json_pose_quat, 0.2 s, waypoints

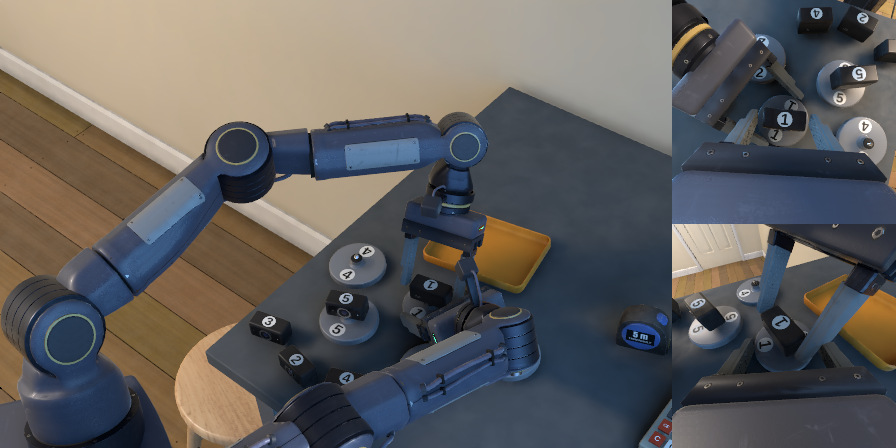R 586 246 888, -25 82 -52, 95 30 0, 89. L 585 258 922, -33 -38 -87, -76 65 0, 74. Camera 357 -824 2162, 7 71 -70, 97 -20 -11
{"right": {"position": [0.586, 0.246, 0.888], "rotation": [0.394, -0.515, -0.703, -0.291], "gripper": 0.089}, "left": {"position": [0.585, 0.258, 0.922], "rotation": [0.236, 0.403, -0.878, 0.106], "gripper": 0.074}}

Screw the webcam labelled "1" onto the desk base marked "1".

{"right": {"position": [0.585, 0.245, 0.888], "rotation": [0.394, -0.516, -0.703, -0.290], "gripper": 0.073}, "left": {"position": [0.585, 0.258, 0.925], "rotation": [0.216, 0.539, -0.802, 0.142]}}
